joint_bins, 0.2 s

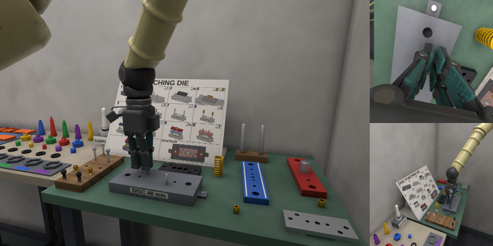R joints 150 31 14 127 -57 -41 -32, 578 -266 863, 0 0 -100, 98 -22 0, 7. Torso joints 521. Base. Camera 21 -429 1114, 97 8 -24, 8 -100 0

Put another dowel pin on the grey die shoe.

126 127 127 128 126 130 129 0 128 128 128 128
